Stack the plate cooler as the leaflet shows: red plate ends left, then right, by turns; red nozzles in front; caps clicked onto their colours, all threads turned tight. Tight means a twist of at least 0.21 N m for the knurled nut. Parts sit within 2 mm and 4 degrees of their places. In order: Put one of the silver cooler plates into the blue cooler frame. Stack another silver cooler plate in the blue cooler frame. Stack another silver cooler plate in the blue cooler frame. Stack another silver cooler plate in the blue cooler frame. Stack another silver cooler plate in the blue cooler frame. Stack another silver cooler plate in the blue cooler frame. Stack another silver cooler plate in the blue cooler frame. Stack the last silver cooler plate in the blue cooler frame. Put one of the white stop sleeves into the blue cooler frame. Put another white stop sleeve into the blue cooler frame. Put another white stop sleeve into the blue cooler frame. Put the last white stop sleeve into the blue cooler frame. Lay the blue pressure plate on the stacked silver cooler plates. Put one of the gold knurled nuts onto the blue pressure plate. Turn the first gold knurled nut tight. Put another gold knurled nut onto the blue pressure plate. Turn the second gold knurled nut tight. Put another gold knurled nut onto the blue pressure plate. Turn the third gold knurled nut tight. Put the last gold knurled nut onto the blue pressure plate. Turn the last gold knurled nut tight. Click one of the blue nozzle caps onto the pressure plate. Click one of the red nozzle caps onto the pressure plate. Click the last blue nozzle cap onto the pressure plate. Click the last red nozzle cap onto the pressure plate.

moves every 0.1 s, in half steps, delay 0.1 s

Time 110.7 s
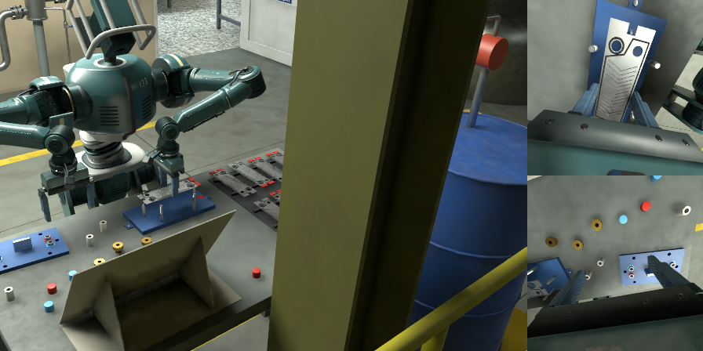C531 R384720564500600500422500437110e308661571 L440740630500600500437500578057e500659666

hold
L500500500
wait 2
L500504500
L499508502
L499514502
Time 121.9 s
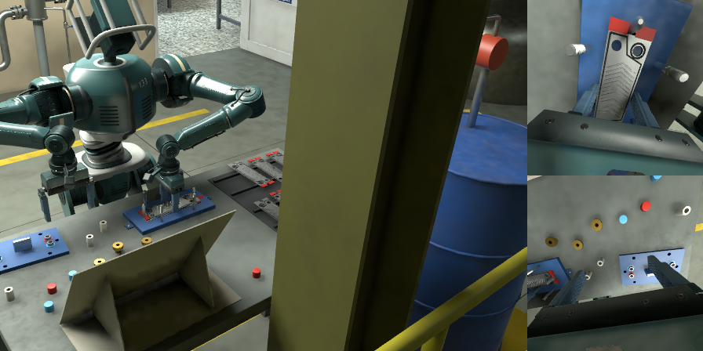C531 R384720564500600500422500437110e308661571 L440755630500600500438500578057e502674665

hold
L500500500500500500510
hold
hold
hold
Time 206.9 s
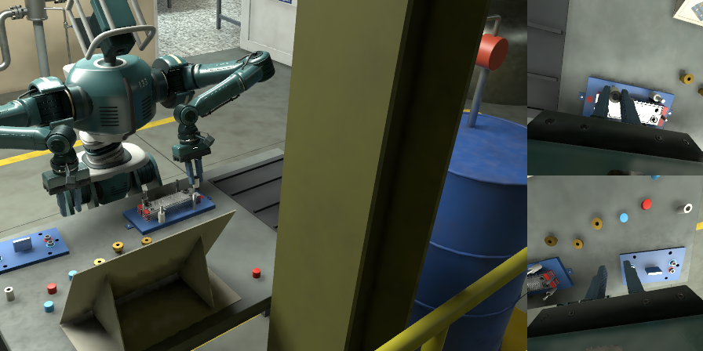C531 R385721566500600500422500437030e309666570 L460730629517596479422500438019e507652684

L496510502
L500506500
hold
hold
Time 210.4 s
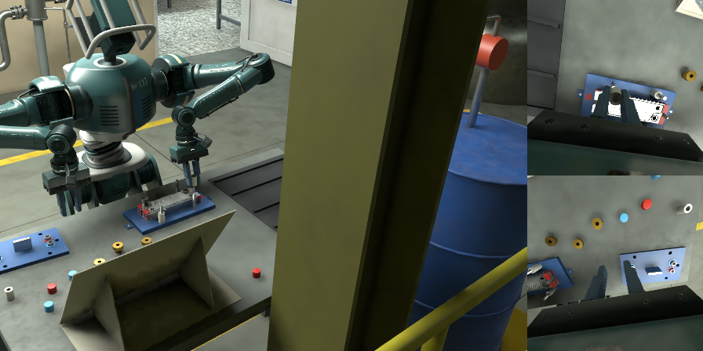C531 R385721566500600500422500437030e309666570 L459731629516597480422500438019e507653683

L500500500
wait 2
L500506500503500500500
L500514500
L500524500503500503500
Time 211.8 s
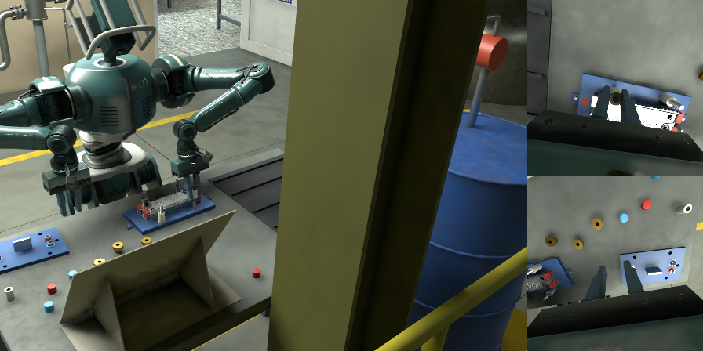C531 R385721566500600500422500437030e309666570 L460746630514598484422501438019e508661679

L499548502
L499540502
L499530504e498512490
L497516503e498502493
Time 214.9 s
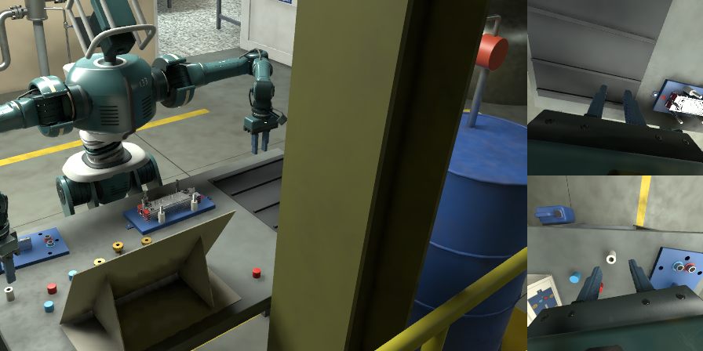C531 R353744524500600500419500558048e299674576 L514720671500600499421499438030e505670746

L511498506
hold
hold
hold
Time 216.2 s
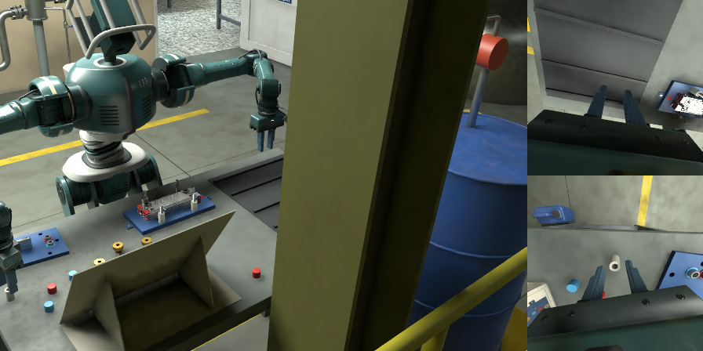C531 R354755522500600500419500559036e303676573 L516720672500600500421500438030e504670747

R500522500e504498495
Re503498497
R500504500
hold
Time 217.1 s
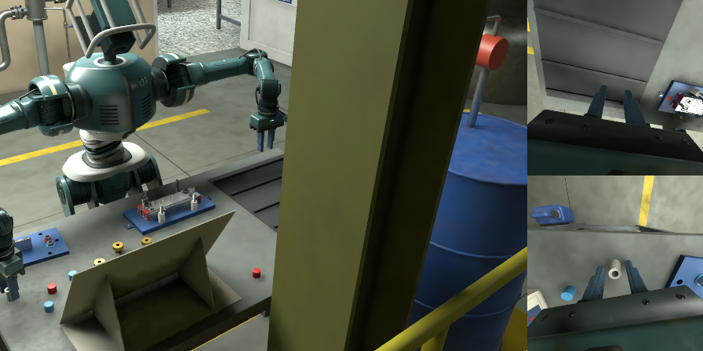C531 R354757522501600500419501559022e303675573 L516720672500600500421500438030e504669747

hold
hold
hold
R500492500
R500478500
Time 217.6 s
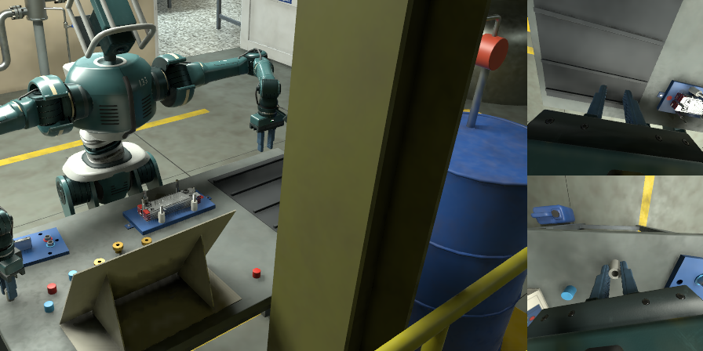C531 R354757522500600500419501559019e303675573 L516720672500600500422500438030e504669747

R502458504
R507440511502504501500
R517444527502510501500
R533462548500516500500
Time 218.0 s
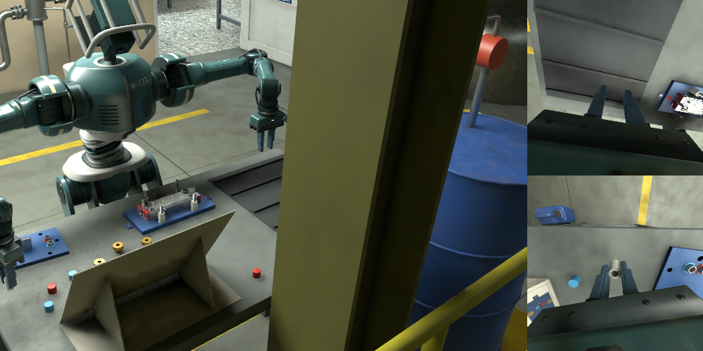C531 R357745527500600500423500563019e300674575 L516720672500600500422500438030e504669747

R553478571500526500500
R568486594500534500500
R575488605500536500500
R578488610500538500500e525486482 Le498500499
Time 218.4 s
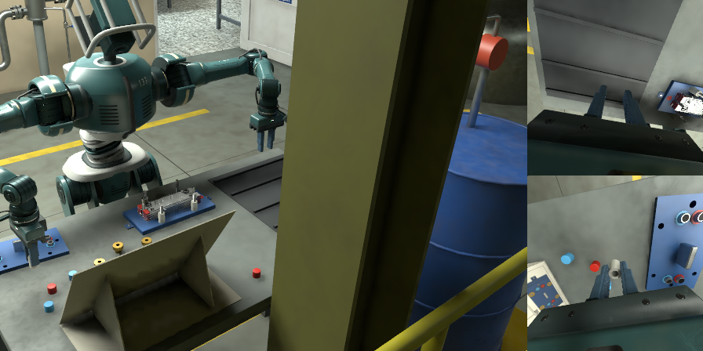C531 R369742544500600499438501578019e301674575 L516720672500600500421500438030e504669747

R578488610501540498500e540482473
R578486610501540498500e549478468
R579488611501540498500
R579488611501540498500
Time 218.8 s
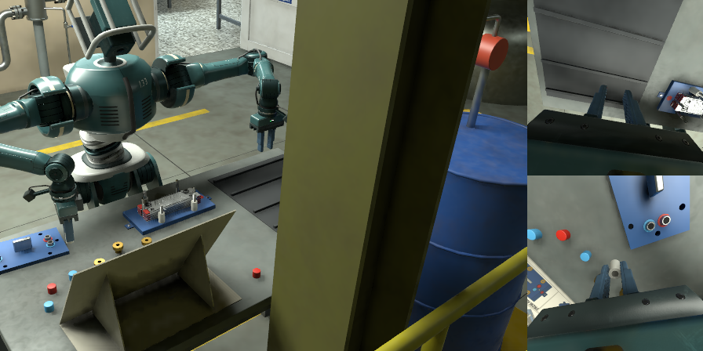C531 R388739572500600499467501594019e312669568 L516720672500600500421500438030e504670747

R579488611501540498500
R579488611501540498500
R579490611501540498500e635474471
R582488611501540498500e648472484
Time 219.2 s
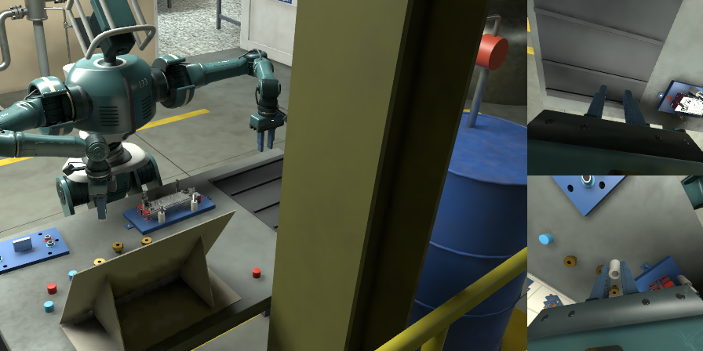C531 R403737594500600499493501600019e338664560 L516719672500600500421500438030e504670747

R581488610501540498500e652480500
R579488609501540498500e651486517
R581488610501540498500e650488535
R581488613503540497500e644488551 L500500500
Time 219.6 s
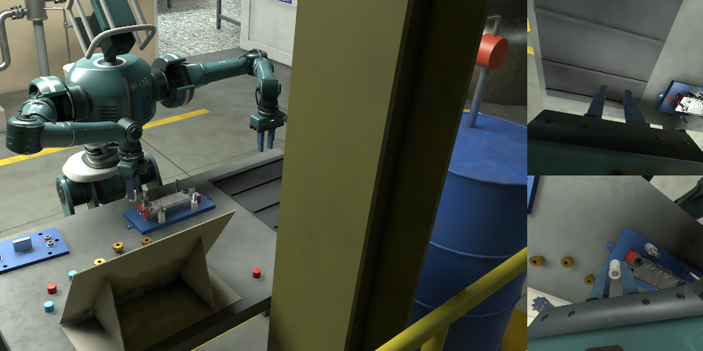C531 R420734618499600499522502597019e372660563 L516720672500600500421500438030e504670747

R581488610503538497500
R581488610501538498500
R574488602501536498500
R563492585501532498500
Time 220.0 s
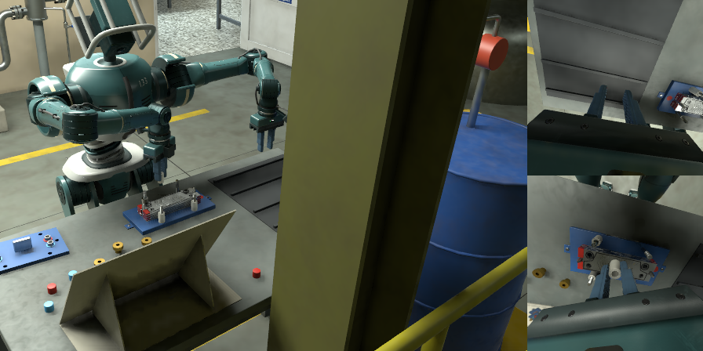C531 R437731642499600499548501588019e399659579 L516720672500600500421500438030e504669747

R546498564501524498500
R529506537501514498500
R515510517
R505510504501502498500
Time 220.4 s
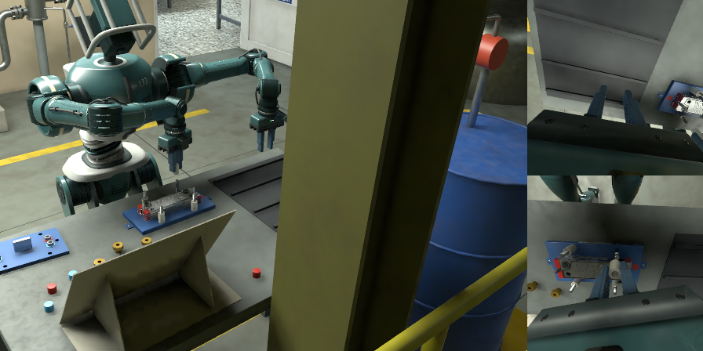C531 R443732652500600499559501581019e407660587 L516720672500600500421500438030e504669747

R500508500
hold
hold
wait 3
R502504501
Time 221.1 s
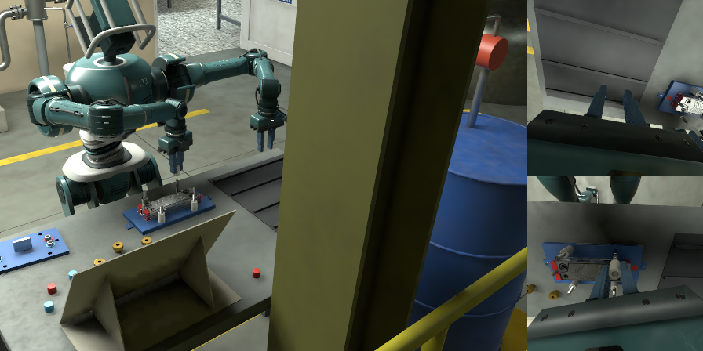C531 R443733652500600499559500581019e407660587 L516720672500600500422500438030e504669747

R502510501
R500518500
R500522500
R500520500
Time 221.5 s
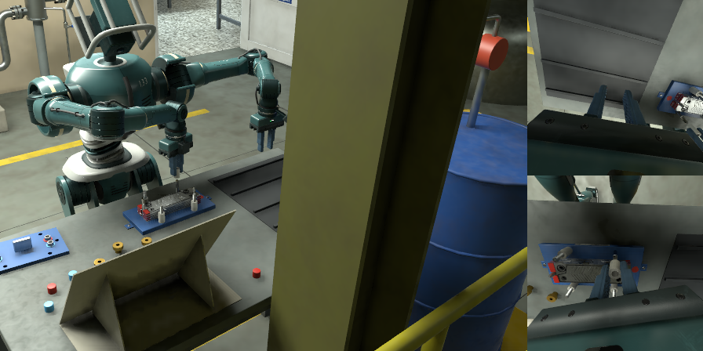C531 R443737652500600499559500581019e408662587 L516720672500600500422500438030e504669747

R500518500
R500524500
R502532501
R500540500
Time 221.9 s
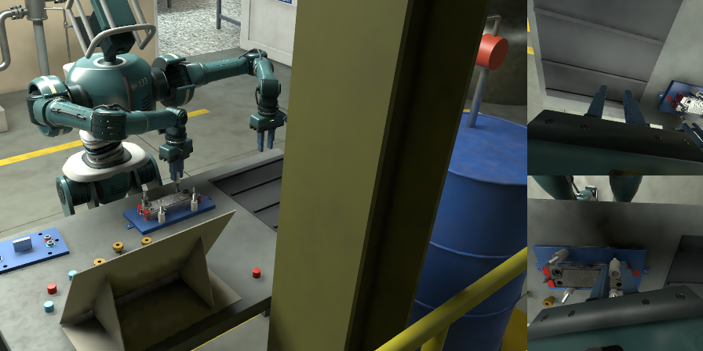C531 R444742652500600499559500581019e409665588 L516720672500600500422500438030e504669747

R500546500
R500546500
R500540500
R500526500
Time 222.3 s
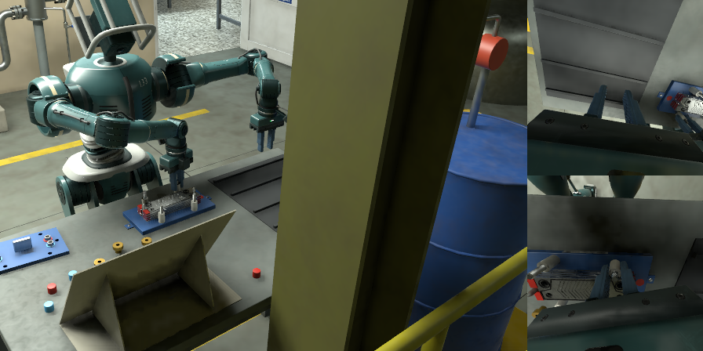C531 R443753652500600499559500581019e410670589 L516720672500600500422500438030e504669747

R500514500
hold
hold
R500502500502500501511
hold
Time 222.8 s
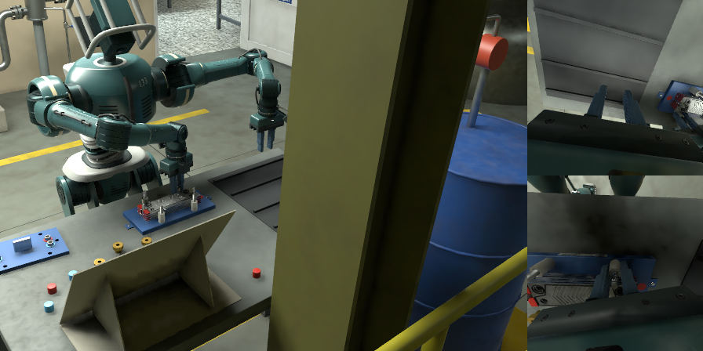C531 R444753652500600500559500581020e411671589 L516720672500600500421500438030e504669747

R500502500500500500500
hold
R500496500
R500482500
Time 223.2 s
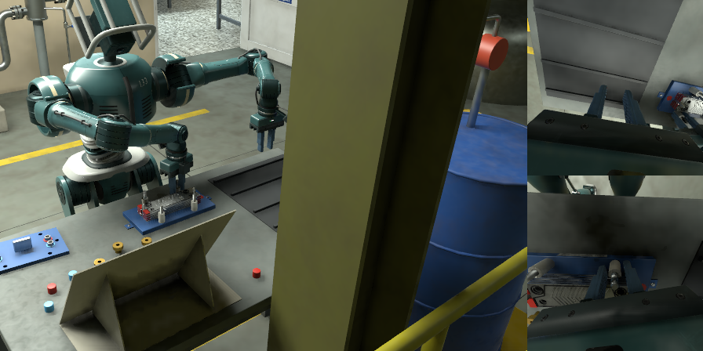C531 R444754652500600500559500581030e411671589 L516720672500600500422500438030e504669747

R501466498
R500438497
R497418495500498500500
R489426476500492500500
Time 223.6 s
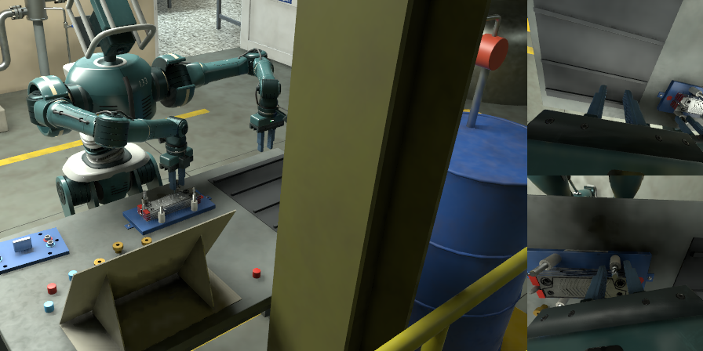C531 R443741651500600500558500581030e408664587 L516720672500600500421500438030e504669747

R482448452500486500500
R471474422500476500500
R460494397499468502516
R454502382499464502500e399496428
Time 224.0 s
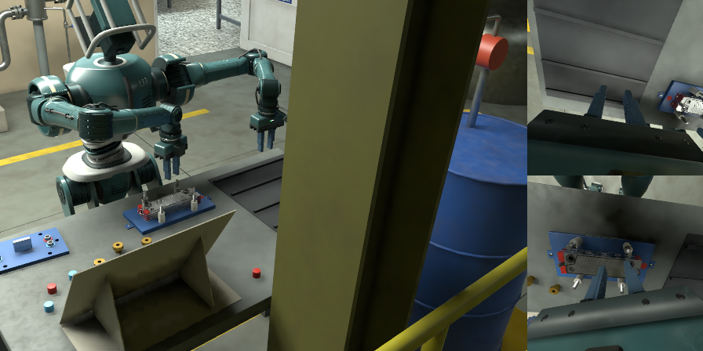C531 R437734635500600500544500590033e394661575 L516720672500600500422500438030e504669747

R451504377502462501500e385500432
R449504376502462501500
R445506378499462502500
R436506391499462502500
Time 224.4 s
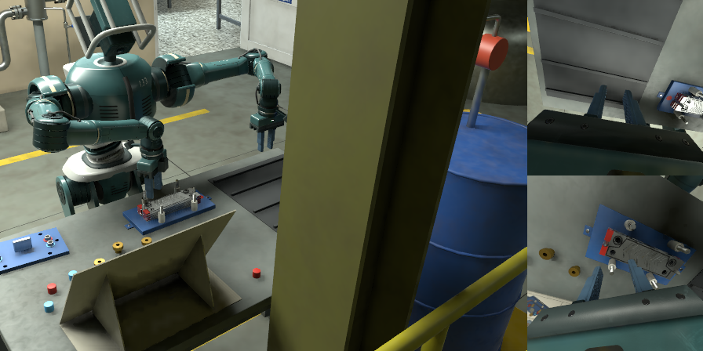C531 R427735608500600501517499599046e368662562 L516720672500600500422500438030e504669747

R423504404499464502500
R403504426499466502500
R386504443499468502500e358508506
R376502456500470500500e346512524
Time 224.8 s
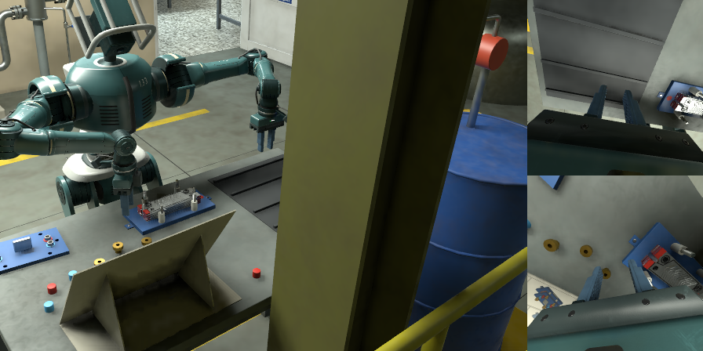C531 R409736591500600501493499600046e338664559 L516720672500600500422500438030e504669747

R372502460500470500500e337522542
R370504463499470502500
R368504462499472502500
R368504462500472503500
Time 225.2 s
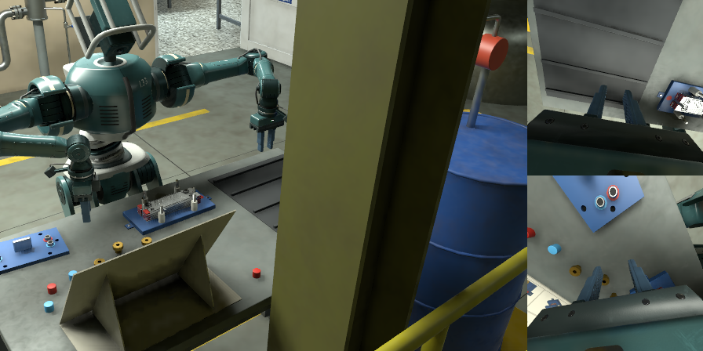C531 R381736582501600501471500596046e302672573 L516720672500600500421500438030e504669747

R370504463500472503500
R379502465500472503500e407552620
R393502467499476502500e434546609
R419506475499482502500e461530579
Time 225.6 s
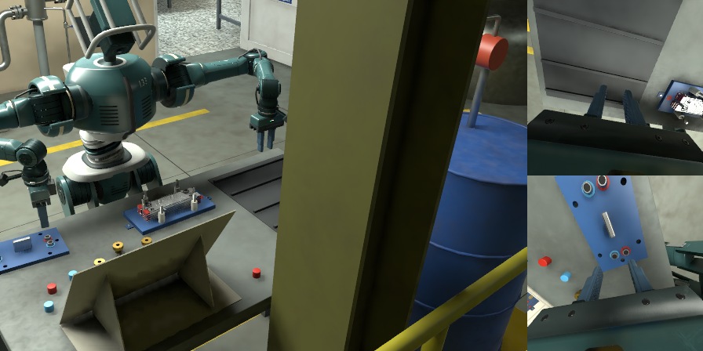C531 R352737573501600501450500587046e280683600 L516720672500600500422500438030e504670747

R449510484500488503500e482518544
R475512490e492508519
R492514494
R498510499499500502500
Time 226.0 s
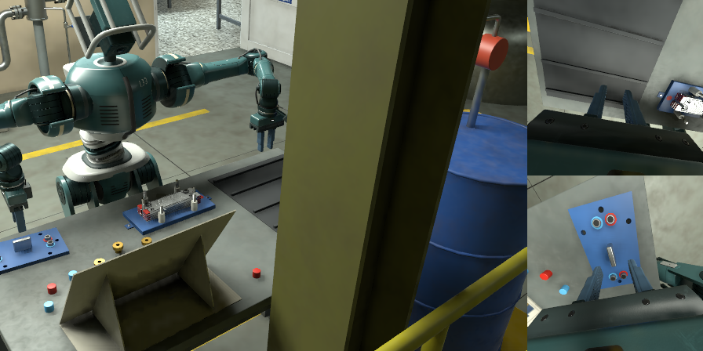C531 R345739571500600501446499584046e278686606 L516720672500600500422500438030e504669747

hold
hold
hold
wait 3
R501506498500500500486
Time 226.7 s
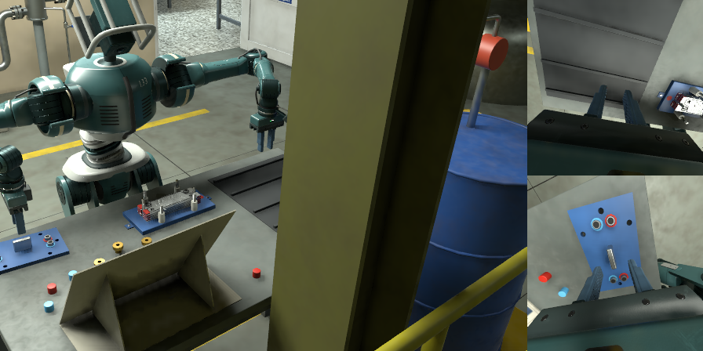C531 R345740571500600500446499584046e278685606 L516720672500600500421500438030e504669747

R503512497
R502520494498500499500
R504524493
R502524494
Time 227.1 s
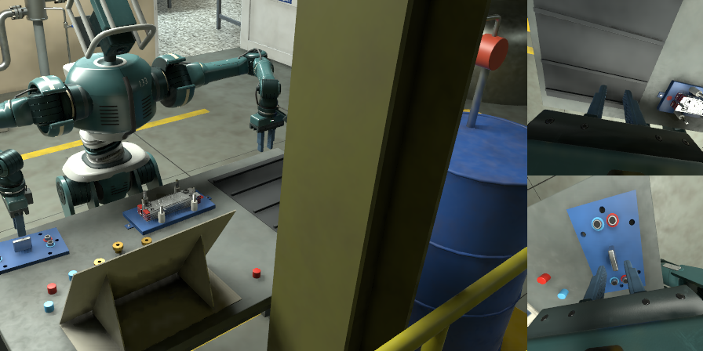C531 R345745570500600500446500584032e278685605 L516720672500600500422500438030e504669747

R503526497
R501530498
R500534500
R500534500
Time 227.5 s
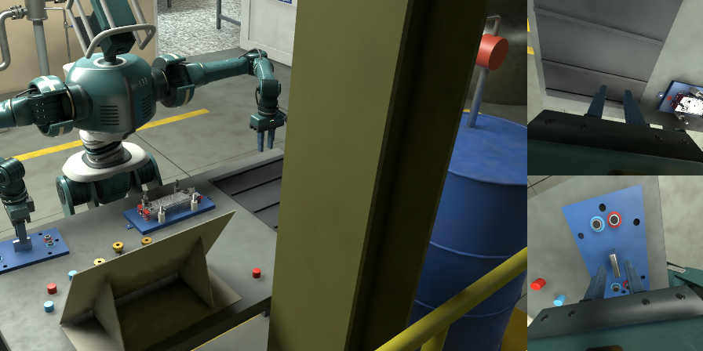C531 R345752570500600500446500584032e278683603 L516720672500600500421500438030e504669747

R500532500
R500522500
R500510500
hold
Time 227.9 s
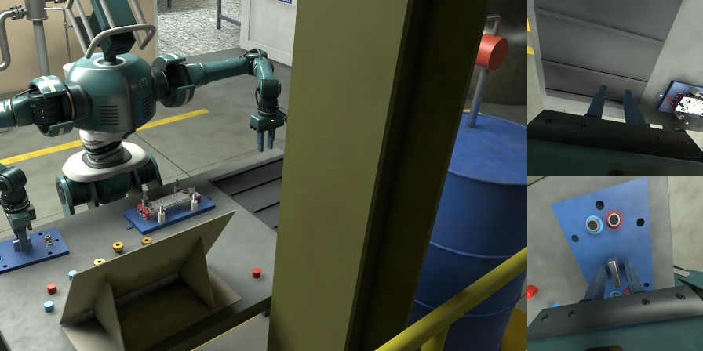C531 R345756570500600500446500584032e279683602 L516720672500600500422500438030e504669747

hold
hold
R500500500500500500468
hold
hold
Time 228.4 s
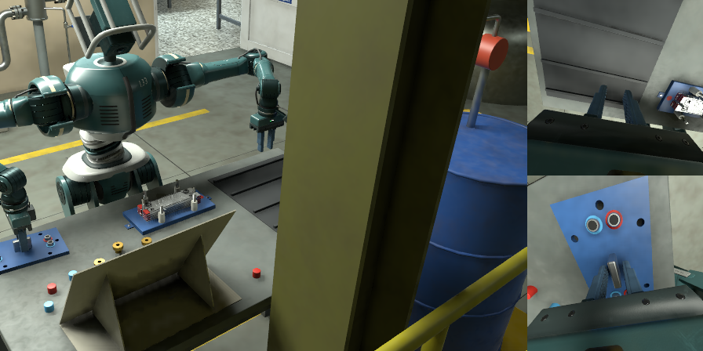C531 R345756570500600500446500584018e279683602 L516720672500600500422500438030e504669747

hold
hold
hold
R500492500e498506506
R500476500e496512512
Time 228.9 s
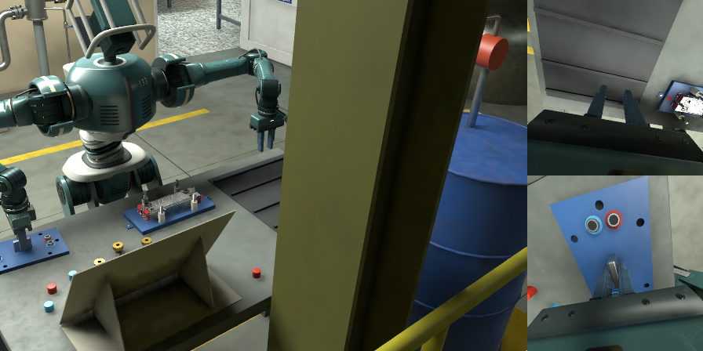C531 R345756570500600500446500584012e279683602 L516720672500600500422500438030e504669747

R503448500
R506420499
R516412505
R534428509
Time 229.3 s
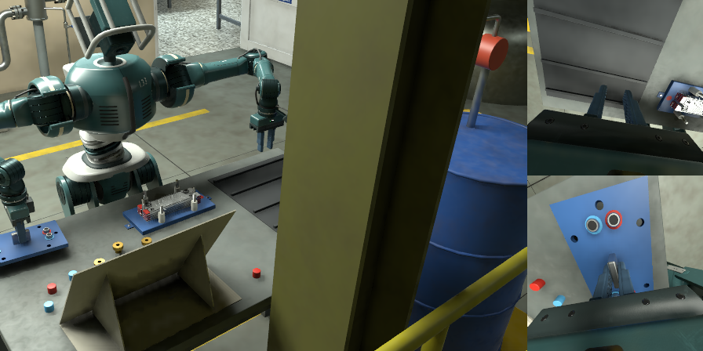C531 R346744570500600500446500584012e278684603 L516720672500600500422500438030e504669747

R555454514
R576476518500498500500
R590486522500496500500
R595486526
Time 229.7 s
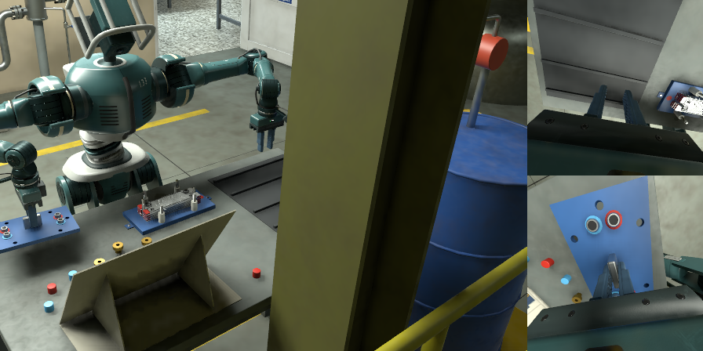C531 R362736574500600500445499583012e288678588 L516720672500600500422500438030e504669747

R595486526498498499500
R598486526500496497500e597458419
R598486526e608454428
R598484523498498499500e612456439
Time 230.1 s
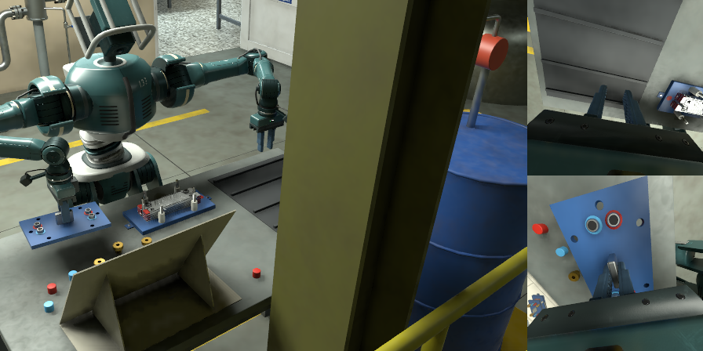C531 R383735580500600501444499583012e309669569 L516720672500600500421500438030e504670747

R598484526e619466450
R598484526498498499500e617472461
R595486526501496498500e611474475
R594486527e608476485
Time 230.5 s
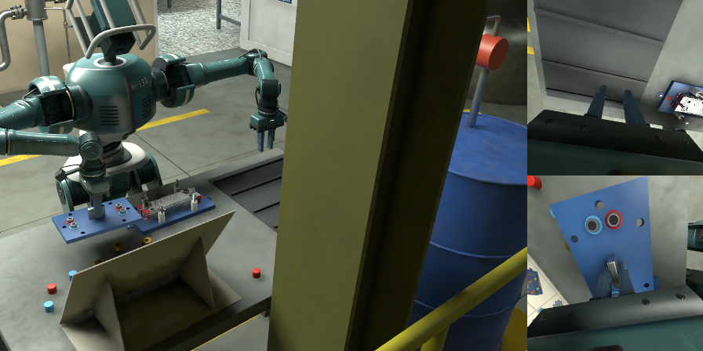C531 R401734585500600500443500582012e334663560 L516720672500600500421500438030e504670747

R585484536498498499500
R572484551
R557484567498498499500
R545484581501496498500
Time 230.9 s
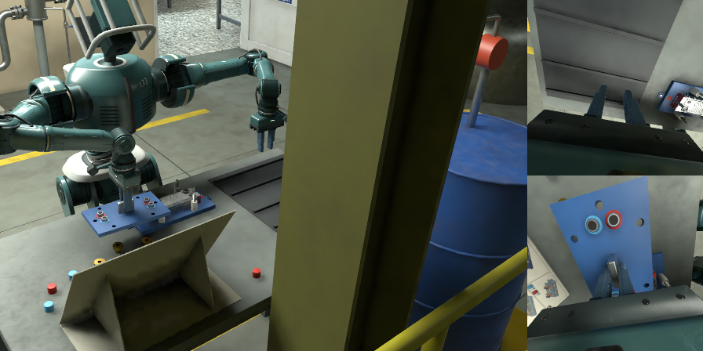C531 R419732595500600500442500581012e356660560 L516720672500600500421500438030e504670747

R538484590501496498500
R532484591
R532484593500496500500e589480534
R534484595e591482541
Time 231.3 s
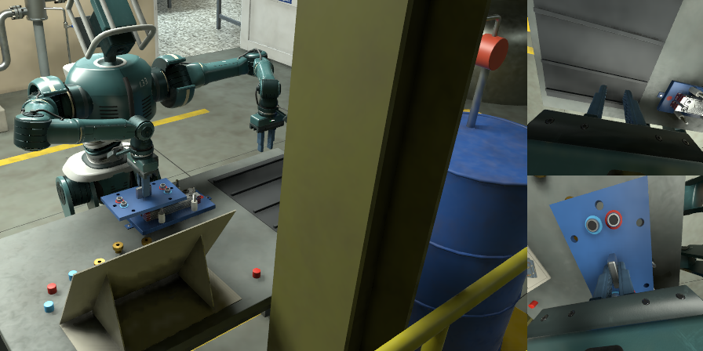C531 R427730615500600500440500580012e375657565 L516720672500600500421500438030e504670747

R534484595498496499500e589486546
R532486593e583490550
R527488584501498498500e570492550
R524488571501498498500e557494544
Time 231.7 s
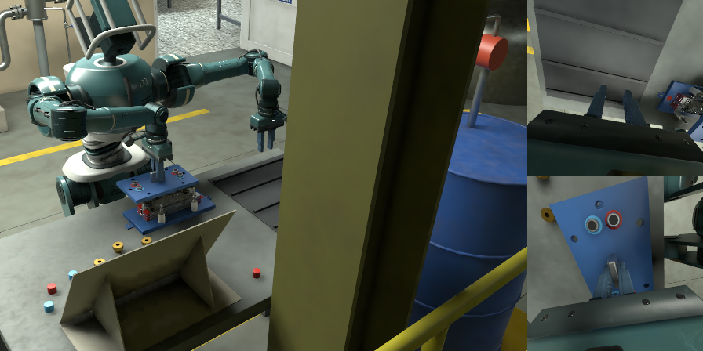C531 R434729635500600499438500579012e394655576 L516720672500600500422500438030e504669747

R518494551e540500533
R510502529500498500500e525502523
R504504511e509502508
R500502503e503502503
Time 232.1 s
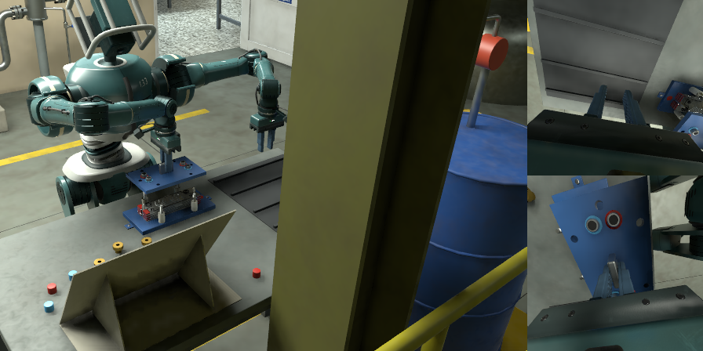C531 R437730645500600500437500578012e400656581 L516720672500600500421500438030e504670747

R500500500
R500498500
hold
hold
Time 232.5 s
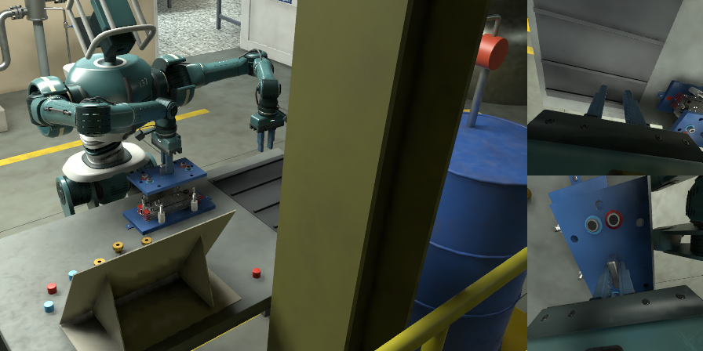C531 R437731645500600500437500578012e401657581 L516720672500600500422500438030e504670747

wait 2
R501494493
R503498484
R507504469
R509508461
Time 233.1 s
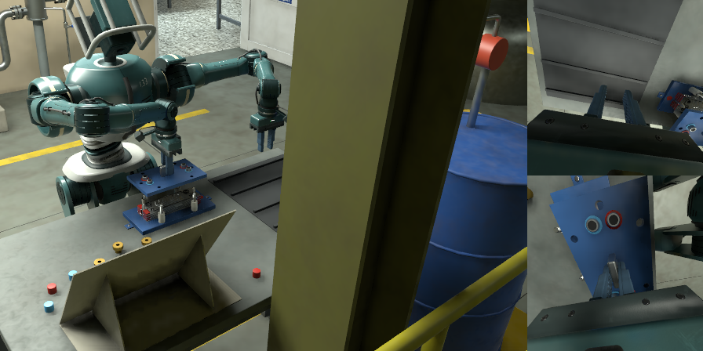C531 R438732642500600500437500578012e399658579 L516720672500600500422500438030e504670747

R511508455
R509506458
R507504469e486500489
R505502484e494500495
